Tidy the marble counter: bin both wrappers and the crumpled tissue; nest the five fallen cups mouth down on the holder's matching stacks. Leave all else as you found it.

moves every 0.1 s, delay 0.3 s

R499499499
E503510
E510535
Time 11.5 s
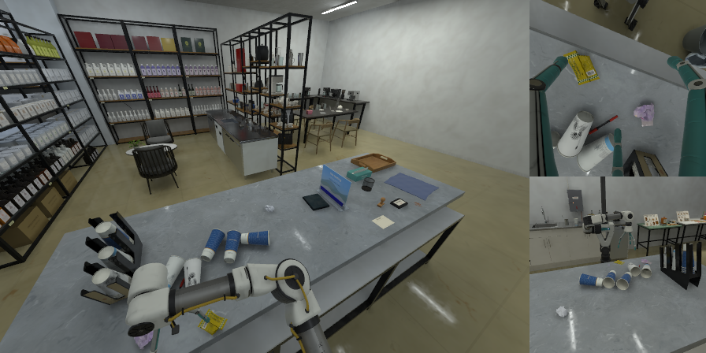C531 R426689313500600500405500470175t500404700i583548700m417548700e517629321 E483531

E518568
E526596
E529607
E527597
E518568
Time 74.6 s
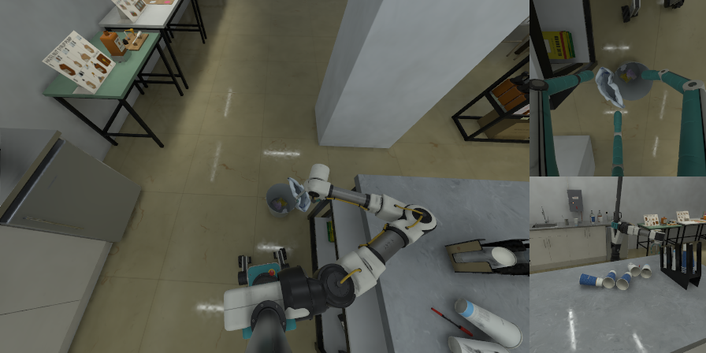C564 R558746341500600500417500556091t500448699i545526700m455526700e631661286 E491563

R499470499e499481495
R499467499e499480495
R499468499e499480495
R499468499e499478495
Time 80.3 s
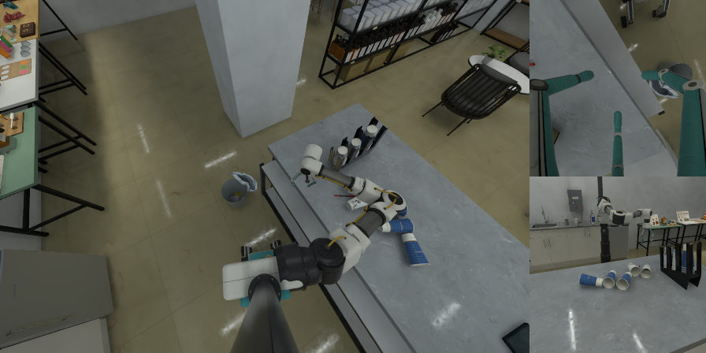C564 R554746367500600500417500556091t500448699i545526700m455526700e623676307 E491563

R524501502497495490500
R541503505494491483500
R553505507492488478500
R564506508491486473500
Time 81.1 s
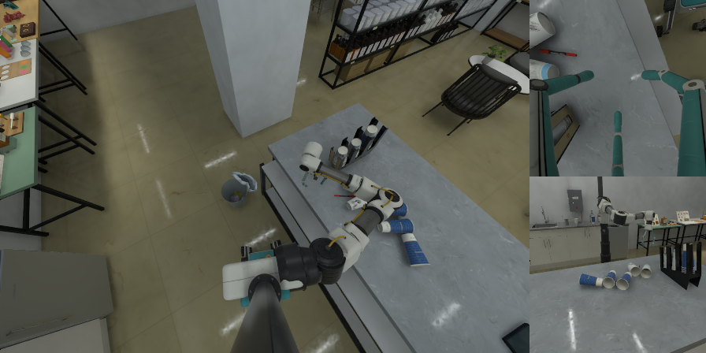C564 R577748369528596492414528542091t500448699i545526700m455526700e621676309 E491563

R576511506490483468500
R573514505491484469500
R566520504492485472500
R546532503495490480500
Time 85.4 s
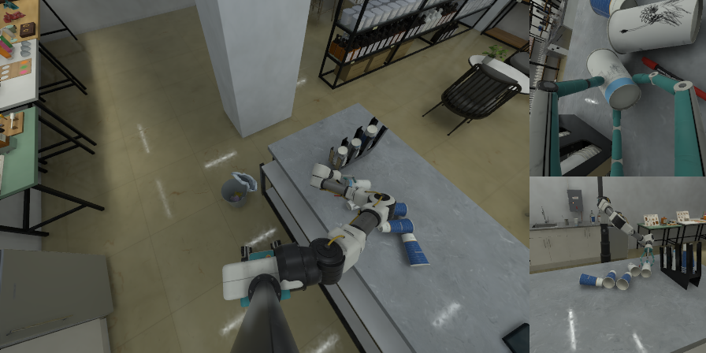C564 R640766373584555496445584503055t500469698i531516699m468516699e621684307 E491563

R499474498m513499498
R499485498i487498498
hold
hold
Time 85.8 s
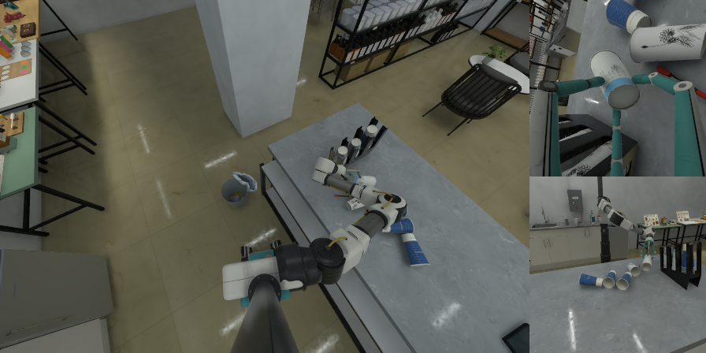C564 R640750373583555496445584503054t500468698i530516699m469516699e625677304 E491563

Rm513498498
hold
R499497499
R501489501503502503500i487499497
R503479503506504508500t500502499i491496498m509495498
R507466505510506514500
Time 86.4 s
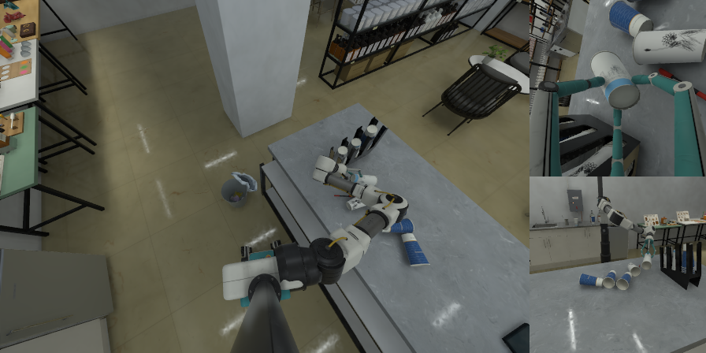C564 R640748373584555496445584503053t500469698i529516699m470517699e625676303 E491563

R509456507513507518500
R512447508515509522500m509497498
R513441510517510524500i491498498
R514438510518511526500
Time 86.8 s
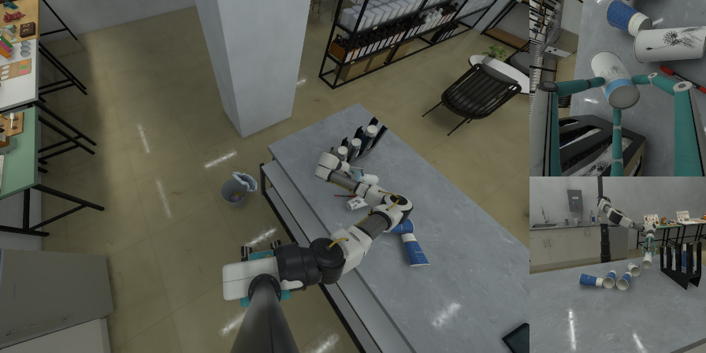C564 R641743374579561496439579509052t500469698i529515699m470516699e628673300 E491563

R514438510519511526500
R515438510519511526500m509498499
R515438510519511526500
R515439509519511526500
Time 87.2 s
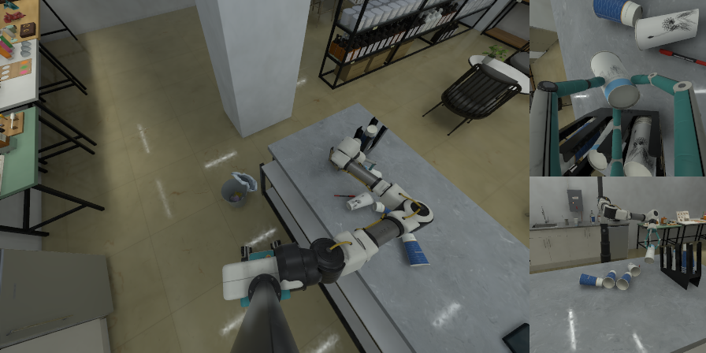C564 R644726378560580502423557530052t500469698i529515699m470516699e634663291 E491563

R515439509519511526500t500502500
R514440510519511526500
R511442513519511526500m510498498
R501449527517509523500
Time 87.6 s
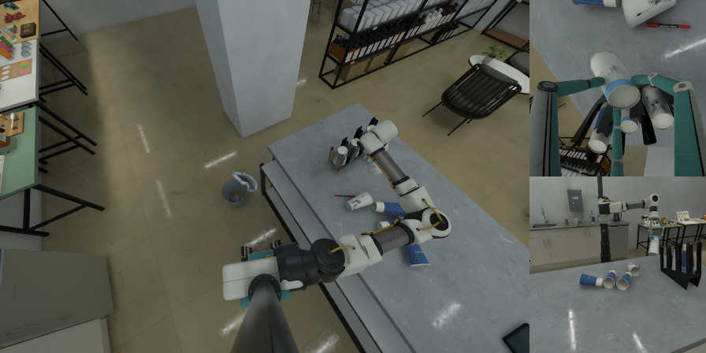C564 R648707383534593515416523550052t500469698i529515698m470516699e637656282 E491563

R489458542514507518500e490498532
R474473556508505511500
R466486562504503505500
R465495557i490498498
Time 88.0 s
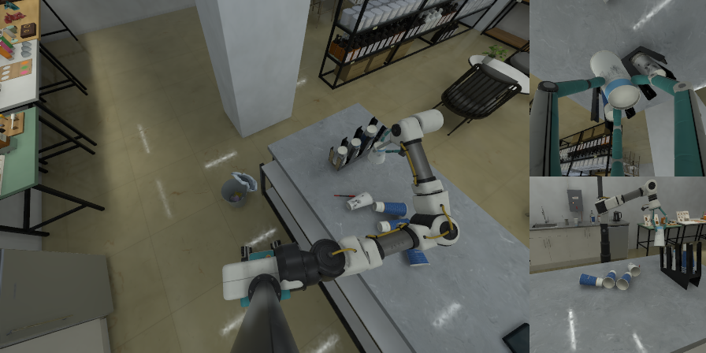C563 R650688390508594533422486561052t500469698i529515698m470516699e638653280 E491563

R470497547
R479497532501500500500
R486498519
R493498509
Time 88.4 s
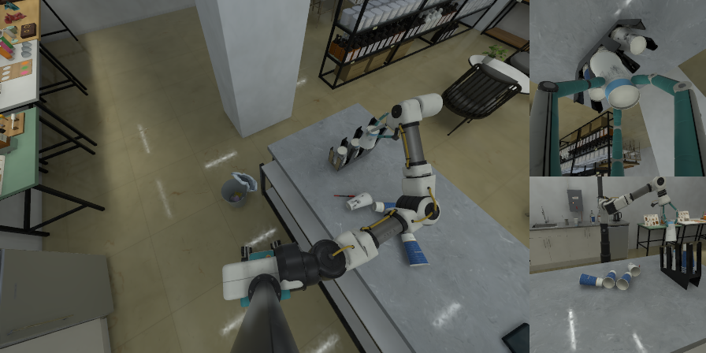C564 R640682409500592539427473563052t500469698i529515698m470516699e630654298 E491563

Re498492503
Re500492500
hold
Ri490498498
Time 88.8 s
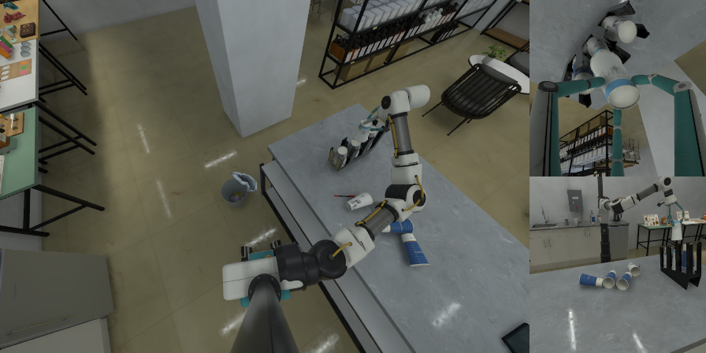C564 R635682419500592539427473563052t500469698i529515698m470516699e625654307 E491563

Re500494500
hold
hold
hold
hold
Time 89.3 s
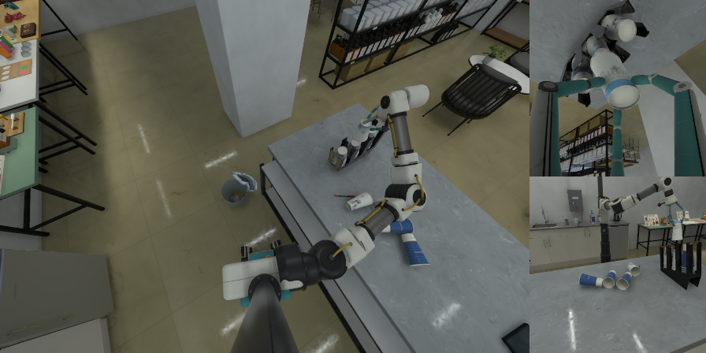C564 R635682419500592539427473563052t500469698i529516698m470516699e625654307 E491563

R499501498501501499500
R500504499
R501510500502501499500
R503515501
R505521502e504502494
R506523502i490499498e503501495
R505522502
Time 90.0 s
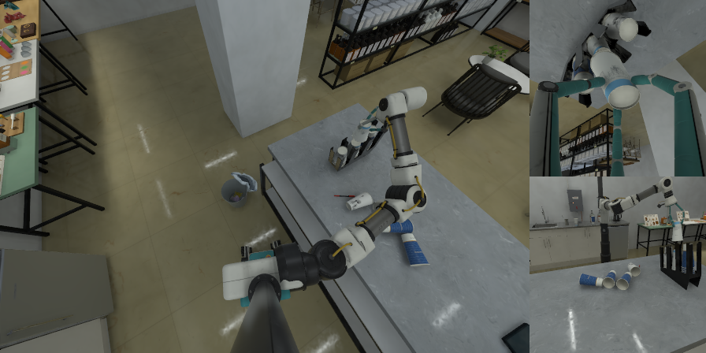C564 R636684420501591541427473563052t500469698i529516698m470516699e626655306 E491563

R504517501t500501500
R501510500i491498498
R500504499
hold
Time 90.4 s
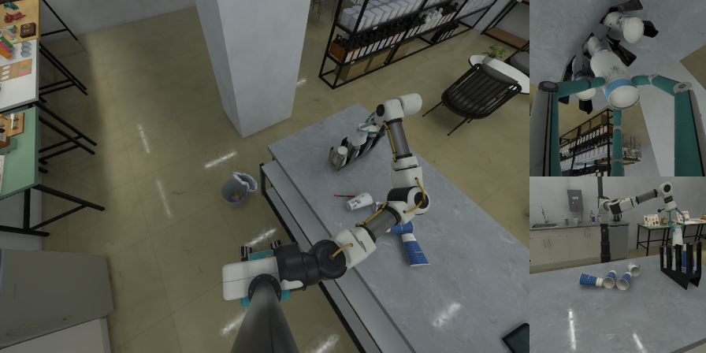C564 R638691421501591541427473563052t500470698i529516698m470516699e627655304 E491563

hold
R501511500
R504524502
R508537504501500499500
R509540505m510498498
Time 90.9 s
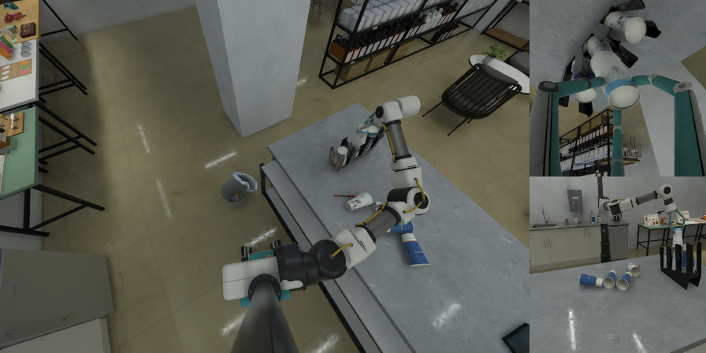C564 R638694421501591541427473563052t500469698i529516698m470516699e627656303 E491563

R509540504
R508538503
R507534503
R506530502i491497499
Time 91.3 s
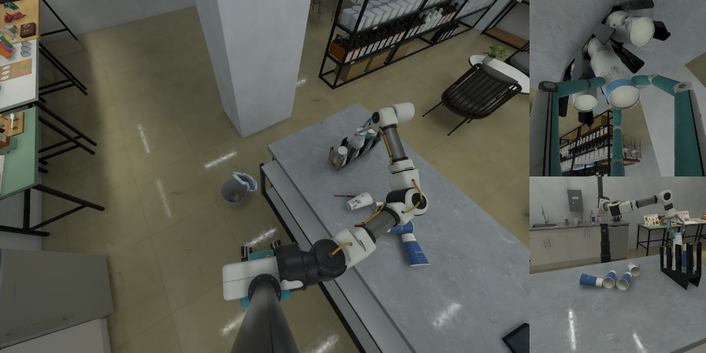C564 R641704423502591541427473563052t500469698i529516698m470516699e628658303 E491563

R504523502
R502518500i493498499m508499499
R501511500t500501500i497500499m503499499
R500507499t500499500i499501500m500500499
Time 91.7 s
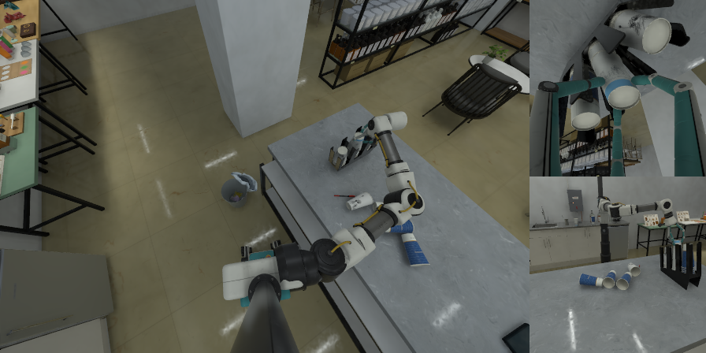C564 R644717425502591542427473563052t500469698i529516698m470516699e627662303 E491563

R500504499t500498500i499501500m499500500
R499502499t500497500i500501500m500501500
Rt500497500i501501499m499501500
R499499499t500494500i504503499m497503500
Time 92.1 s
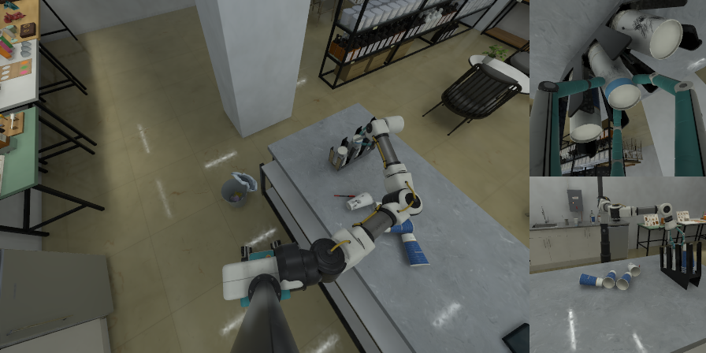C564 R645722425502591542427473563055t500469698i531517699m468517699e627663303 E491563

Rt500493501i505504500m495504500
Rt500494501i504503501m497503500
Rt500496501
hold
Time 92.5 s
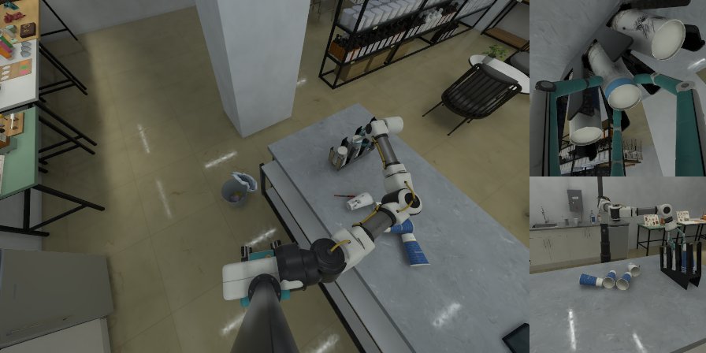C564 R645723425502591542427473563062t500465698i533518698m466518699e627664303 E491563

R498497498
R497490497
R494481495
R492474494
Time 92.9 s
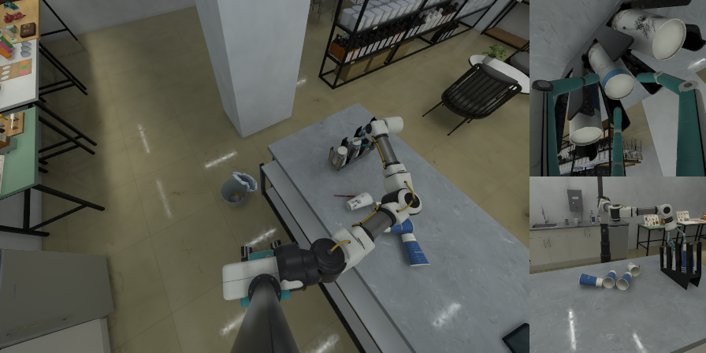C564 R645723426502591542427473563072t500458699i537521699m463521699e627664303 E491563

R491471494t500502500i499499500m501499500
R491479497t500507500i494497500m506497500
R491489501t500512500i490494500m510494500
R492497502t500512500i490494500m510494500
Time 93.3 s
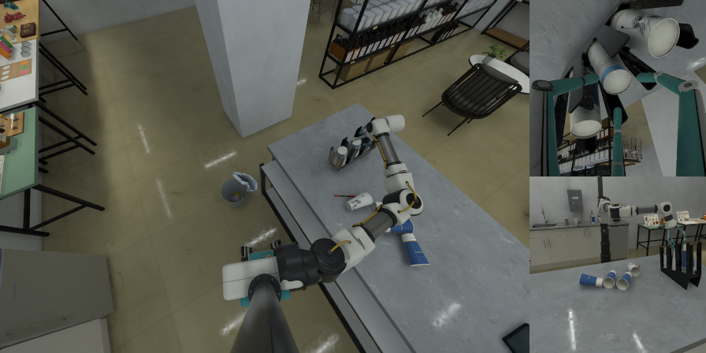C564 R644720425502591542427473563072t500458699i537521699m463521699e627663302 E491563

R495500501t500512500i490494500m510494500
R499507500t500512500i490494500m510495500
R503515501t500510500i490494500m510495500e497501504
R504519501t500505500i496498500m504498500e497502506
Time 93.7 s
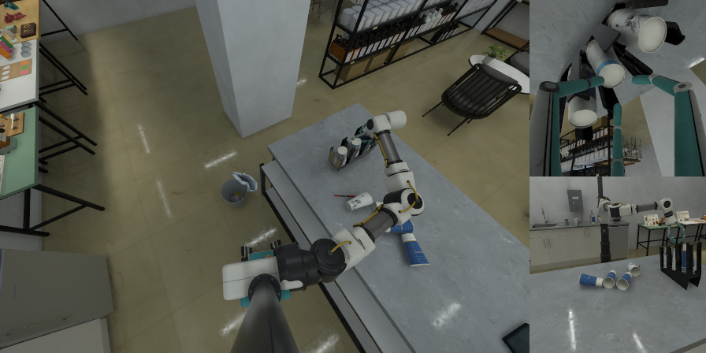C564 R641714425502591542427472563051t500470699i528516699m472516699e627662303 E491563

R504516502t500503500i496498500m503498500e496504507
R502510500e496506505
Rt500506498i492496498m507496498e497504505
Rt500500501i499499500m502499500
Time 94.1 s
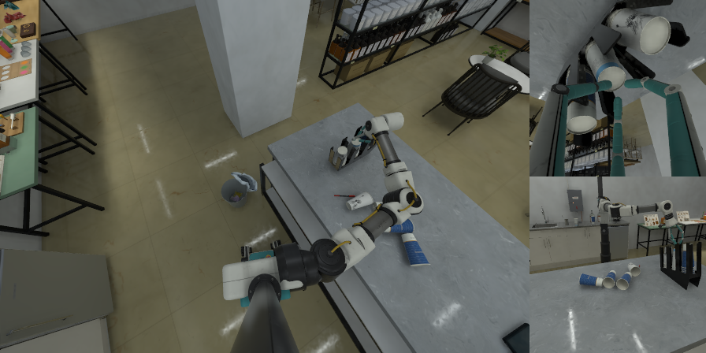C564 R642718426502591542427473563025t500482699i517510699m483510699e627661304 E491563

Rt500499501
Rt500497501
hold
R499500499
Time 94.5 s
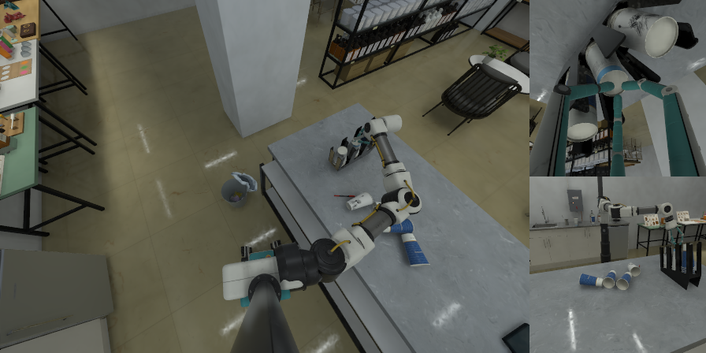C564 R643722426502591542427473563015t500486699i512507698m487507698e627663304 E491563

R500502499
R500504499
R500504499
R500504499
R500504499
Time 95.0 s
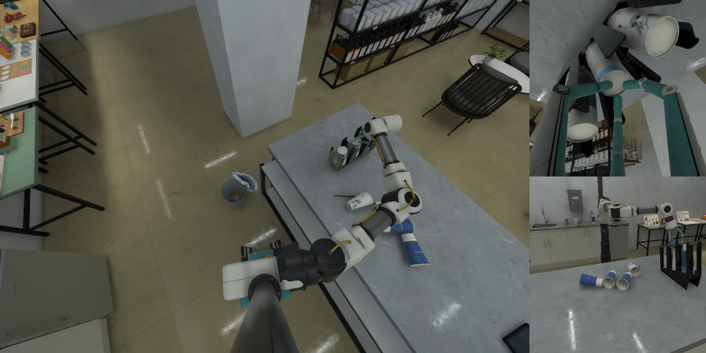C564 R643722427502591542427473563020t500484700i514508699m486508699e627663304 E491563

R500505500
R500507500
R501508501t500497501
R499499499
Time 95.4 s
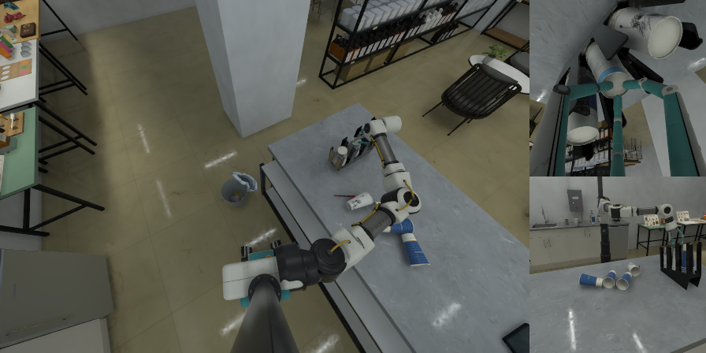C564 R644723427502591542427472563019t500485699i514508699m486508699e627663305 E491563

Rt500493502
Rt500492503
hold
Rt500494502
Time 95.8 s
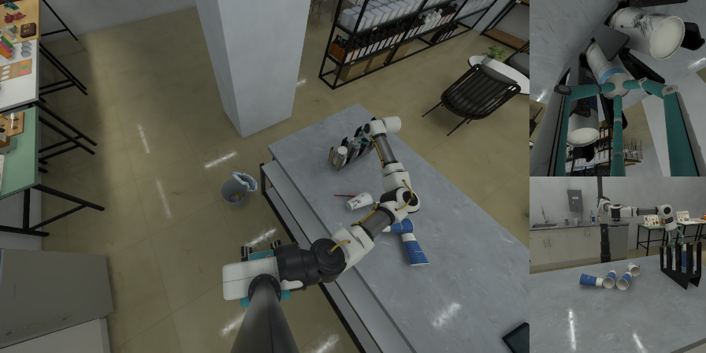C563 R645724428502591542427472563017t500488698i514508699m486508699e627664306 E491563

Rt500494502
R498498498t500490502i503502500m497502500
R495486496t500483502i508505501m492505501
R492473494t500476501i512507500m488507500
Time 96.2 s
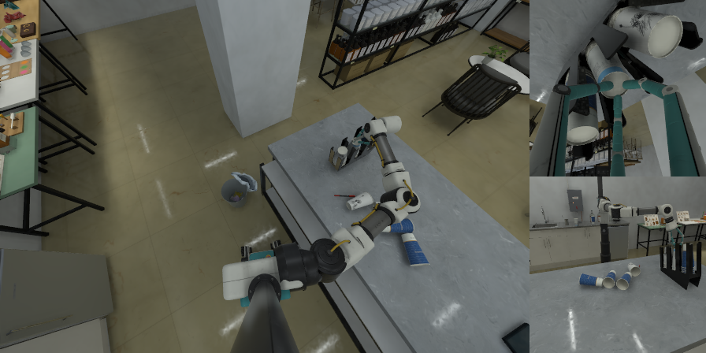C564 R644723427502591542427472563019t500485699i514508699m486508699e627664305 E491563

R490461492t500473499i514508500m486508500
R488457491t500490499
R489465492t500503499
R492475495t500508500
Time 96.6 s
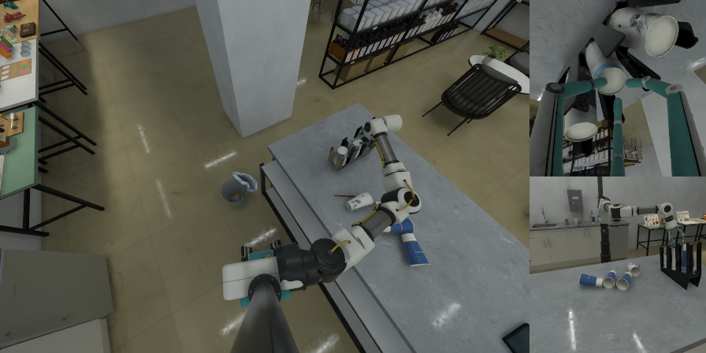C564 R643720426502591542427473563042t500468701i522512700m479513700e627663304 E491563

R496487497t500506500
hold
Rt500501500
hold
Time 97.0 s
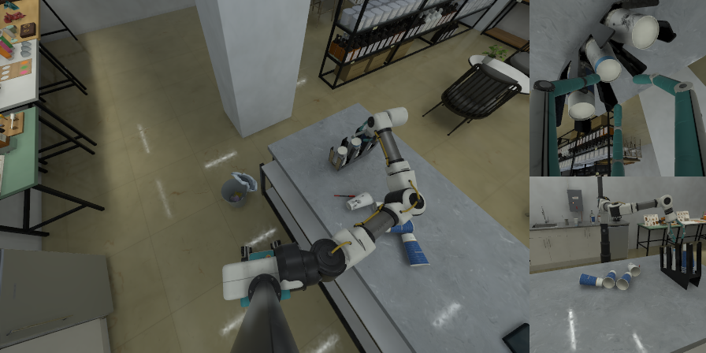C564 R640708425502591542427473563061t500461699i531518699m469518699e628660303 E491563

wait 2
R499497496
R505495485
R513492470
R523489451
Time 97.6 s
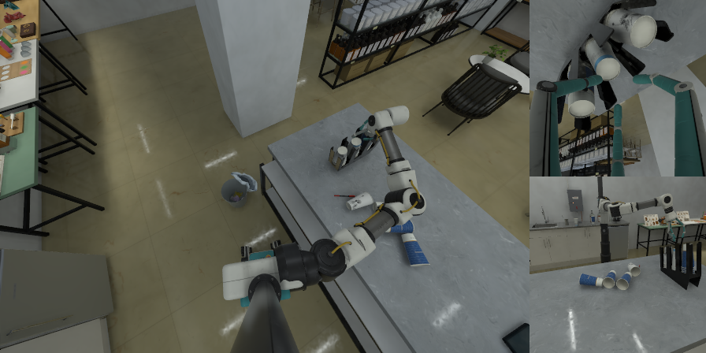C564 R639707424502591542427473563059t500464700i531518699m469518699e627660303 E491563

R527488436499499499500t500497500i502502500m497501500
R523495428497496494500t500492500i507504500m492504500
R513505426494492488500t500487500i512507500m488507500
R497519433491487481500t500488500i511506500m490506500
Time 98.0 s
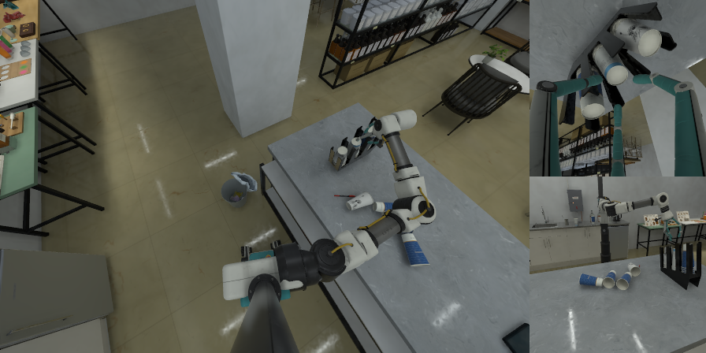C564 R644705414502591542427473563060t500464700i531518699m469518699e632658295 E491563

R484529441488484477500t500493500
R476536448487482474500
R473539450487482473500e503495478
R474540450487482472500
